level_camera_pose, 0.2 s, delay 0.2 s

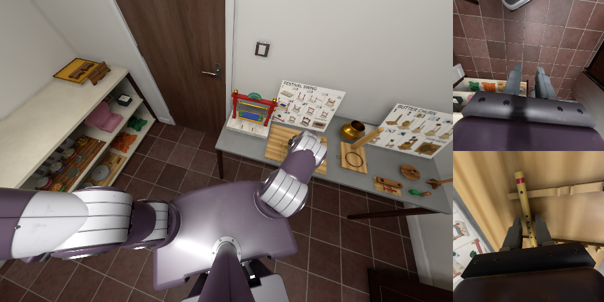R 468 954 533, 10 94 32, -28 34 -90, 28. L -485 569 -23, -1 100 0, -38 0 -92, 30. Base. Camera 981, 0 89 46, 100 0 0
R617738383510594532472534410028 L379642244499600500462500408030 B500500500

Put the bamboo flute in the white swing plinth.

R617739383509594532472533410007
